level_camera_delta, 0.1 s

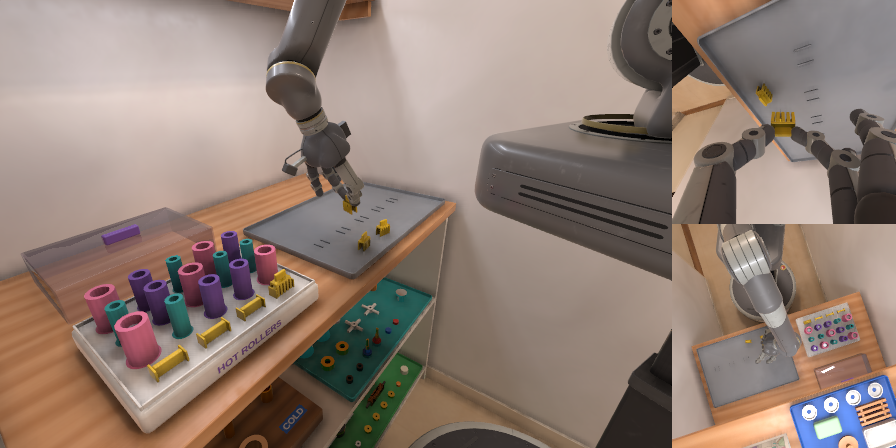R 22 259 705, 37 90 24, -52 -2 86, 19, tips 0 -24 175, 30 95 176, 0 18 178, -30 96 176. Base. Camera 392, -1 43 90, 100 2 0

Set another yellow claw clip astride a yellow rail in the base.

R468493462501474497485t500506498i500500500m500491497r500499500 B500500500
